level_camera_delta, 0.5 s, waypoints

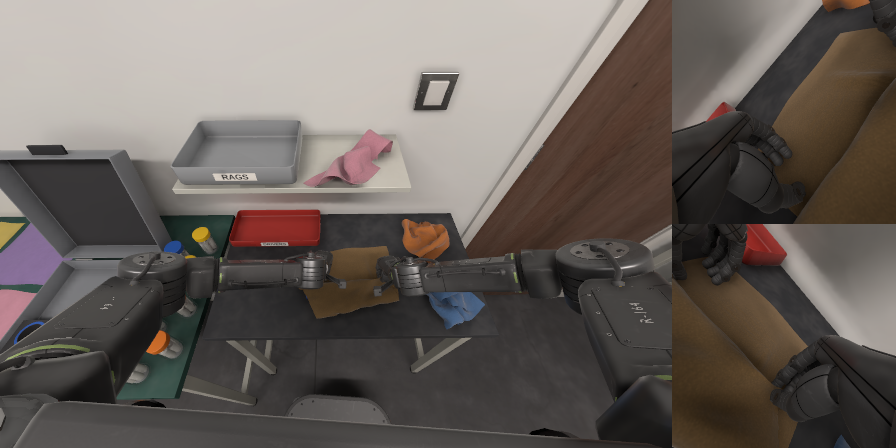R 139 685 342, 0 100 -2, -23 2 97, 0, tips 14 37 102, 18 47 105, 3 45 104, -10 42 102, -24 44 92. L -30 695 368, 0 100 0, -19 0 -98, 27, tips 13 -20 104, 17 -60 105, 3 -60 105, -10 -58 103, -23 -59 92. Base. Camera 707, 0 78 63, 100 0 0

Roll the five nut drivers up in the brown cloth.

R523500501500506500500t500511495i498491497m500498499r500500500l500500500 L500500500500500500501t500501501i500499500m500499501r500497500l500497500 B500500500
